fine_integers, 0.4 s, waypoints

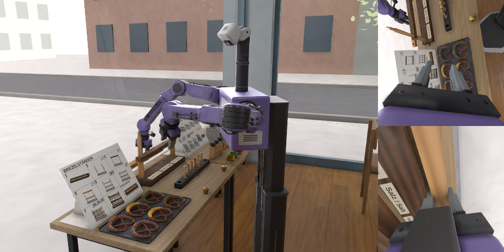R 559 -457 85, 4 -2 -100, 88 -48 5, 36. L 412 113 354, 13 -58 -81, -53 65 -55, 46. Base. Camera 425 1576 792, -7 -97 -24, -100 8 -1
55895,-45689,8519,26691,15788,385,3571,41219,11317,35372,8749,-28032,9603,4628,0,0,0

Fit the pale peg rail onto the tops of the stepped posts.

55796,-45668,26578,26712,15798,353,2575,41164,11364,35391,8752,-28036,9615,4628,-4,0,-1
